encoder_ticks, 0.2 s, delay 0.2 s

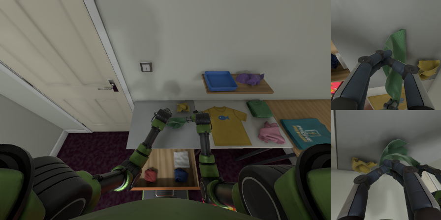R joints -1 -4 113 -13 -67 -114, 547 -181 938, 34 40 -85, -62 78 12, 0, tips 0 -1 144, 12 2 146, -12 5 146. L joints -29 7 99 -14 -62 -160, 540 -9 913, 8 -4 -100, 98 -19 9, 0, tips 0 -1 141, 12 5 144, -12 0 145. Torso joints 698. Base. Head 0 55. Camera 105 -1 1693, 57 0 -82, 0 -100 0
2036,1999,3335,1901,1282,749,0,0,-1,144,12,2,146,-12,5,146,1715,2130,3171,1894,1337,230,0,0,-1,141,12,5,144,-12,0,145,698,0,0,2048,2047,2673

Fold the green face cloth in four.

1991,2060,3343,1885,1290,632,0,0,25,125,12,-19,133,-12,-18,133,1765,2142,3237,1875,1333,262,0,0,-22,126,12,23,133,-12,21,132,698,0,0,2048,2047,2673
